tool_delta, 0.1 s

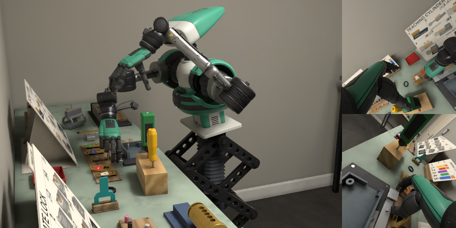R -215 544 1430, -6 100 -3, 26 -1 -97, 46, tips 15 16 125, 24 77 126, 6 76 125, -10 40 66, -21 39 60. L -135 274 1338, 0 100 0, 94 0 34, 96, tips 15 12 123, 21 -106 124, 4 -106 125, -13 -107 122, -28 -104 102. Base. Camera 577, 0 26 97, 100 1 0

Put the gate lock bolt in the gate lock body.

R502500499501499498499t500501500i500500500m500500500r500500500l500500500 L500500500 B500500500
